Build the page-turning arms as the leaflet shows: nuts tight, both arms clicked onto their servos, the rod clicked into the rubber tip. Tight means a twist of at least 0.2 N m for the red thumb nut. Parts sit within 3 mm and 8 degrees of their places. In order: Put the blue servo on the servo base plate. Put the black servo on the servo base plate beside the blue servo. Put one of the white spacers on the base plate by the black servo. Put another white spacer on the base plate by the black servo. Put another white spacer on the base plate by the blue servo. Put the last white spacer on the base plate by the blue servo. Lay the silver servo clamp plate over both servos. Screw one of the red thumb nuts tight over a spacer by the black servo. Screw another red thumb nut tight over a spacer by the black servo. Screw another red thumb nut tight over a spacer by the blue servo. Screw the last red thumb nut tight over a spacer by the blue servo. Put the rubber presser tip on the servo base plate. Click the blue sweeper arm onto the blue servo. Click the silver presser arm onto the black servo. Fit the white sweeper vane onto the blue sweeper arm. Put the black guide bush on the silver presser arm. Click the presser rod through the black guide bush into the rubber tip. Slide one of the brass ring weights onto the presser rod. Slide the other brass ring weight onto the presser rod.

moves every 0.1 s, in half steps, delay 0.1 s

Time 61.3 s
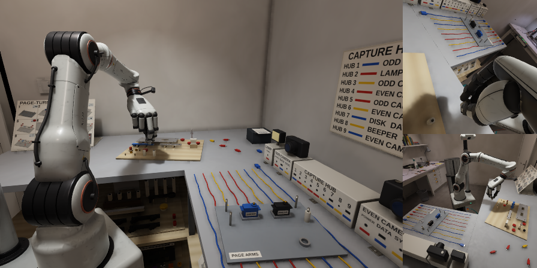C515 R440562461499600501564501424000t522556676i534579678m508577678r486560580l469559572e418482382

R589500436499496497500
R589500436498496499500
R589500436496496498500r499501499
R590500434497496496500
R589500436
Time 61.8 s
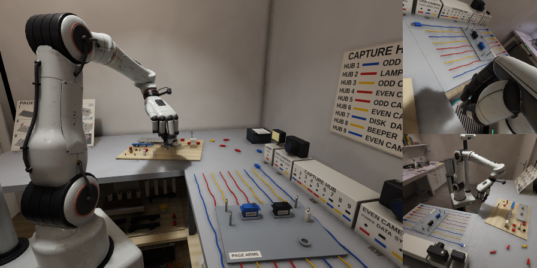C515 R465562444499600500568501426000t522556676i534579678m508577678r486561580l469560572e423477367

R589498436499496497500
R589500436
R589500436497496496500
R588500437497496496500
R589500436499496497500
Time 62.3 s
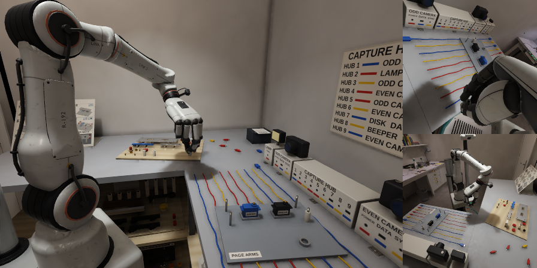C515 R490562428499600499571500429000t522556676i534579678m508577678r485561579l469560572e423475355

R588500437499496497500
R588498437497496496500
R589500436497496496500
R588500437499496497500
R588500437500496496500
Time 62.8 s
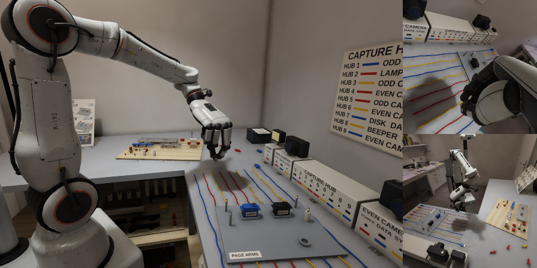C515 R514562411498600499573500432000t522556676i534579678m508577678r485561579l469560572e423475351

R588500437500496496500
R588500437497496496500
R588500437497496496500
R590500438500496496500
R588500437500496496500
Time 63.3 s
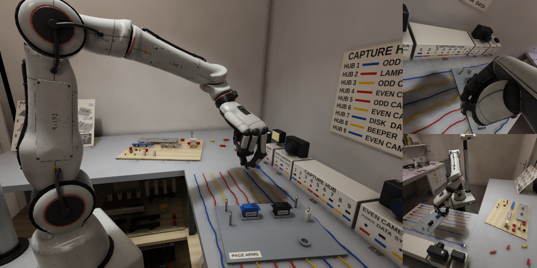C515 R541562392499600499576500436000t522556676i534579678m508577678r485561579l469560572e429476353

R586500438
R580504444497496496500
R574512448
R564520454500498496500
R547530466500498496500
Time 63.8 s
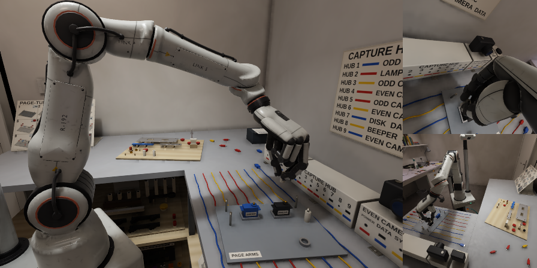C515 R561564379499600498578500438000t522556676i534579678m508577678r485561579l469560572e438477355

R532534478
R515524488
R505510496
hold
hold
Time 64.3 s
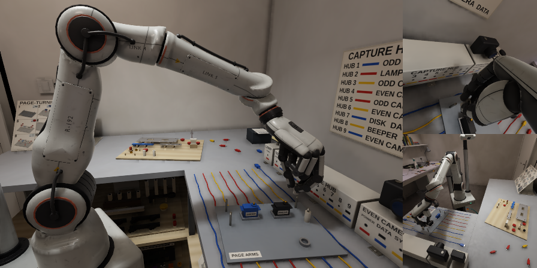C515 R567569374500600498579499438000t522556676i534579678m508577678r485561579l469560572e444479356

hold
hold
R499498502
R498498504
hold
hold
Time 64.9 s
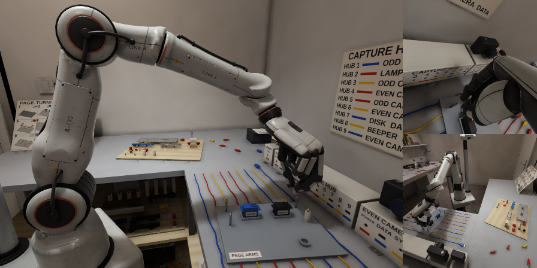C515 R567569375500600498579498438000t522556676i534579678m508577678r485561579l469560572e444479356

hold
R503504504502498496500
R506508505501498494500
R507510508501500494500
R507510508501500494500
R504508502
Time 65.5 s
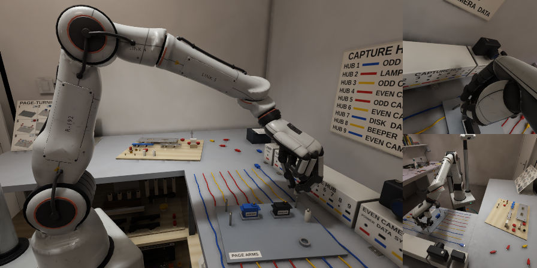C515 R568571376504600499579496439000t522556676i534579678m508577678r485561579l469560572e444479357

R502506496501500498500
R501504494
R498504495
R498504499
R498506499
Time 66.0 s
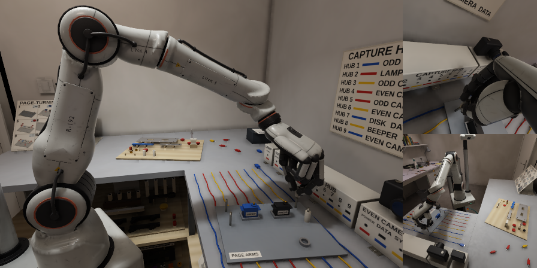C515 R569573376505600499579495439000t522556676i534579678m508577678r485561579l469560572e444479357

hold
R498500499
hold
hold
R500510500
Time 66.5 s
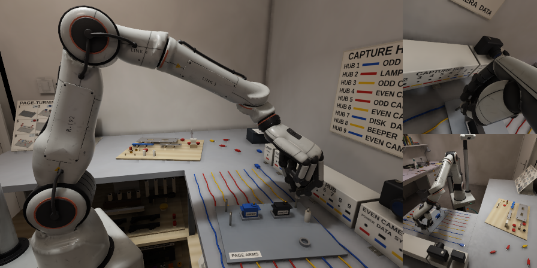C515 R569574376505600499579495439000t522556676i534579678m508577678r485561579l469560572e445479357

R498522499
R498528499
R498526499
R501526498
R499524497
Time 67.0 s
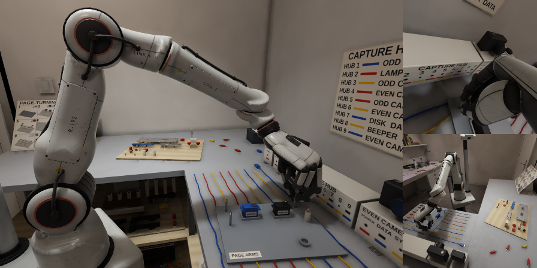C515 R569580376505600499579495439000t522556676i534579678m508577678r485561579l469560572e446479357

R499516497
hold
hold
Rt501511496
Rt501506497i499498498m501500498r500499502l501499502
Rt500496500i500505500m501507500r500498505l501498505
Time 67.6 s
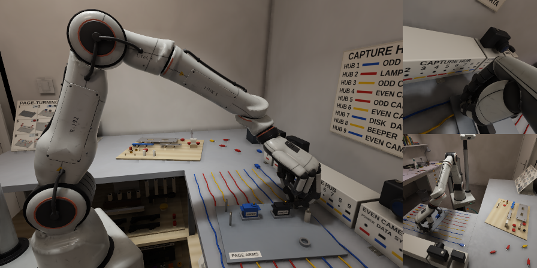C515 R569583376505600499579495439001t522555676i534579678m508577677r485560580l469559573e447480358

Rt500490501i500510501m501511501r500497511l502496508
Rt499489501i500509501m500511502r500498507l501497509
hold
Rm500502500r500500503
Rl500500502
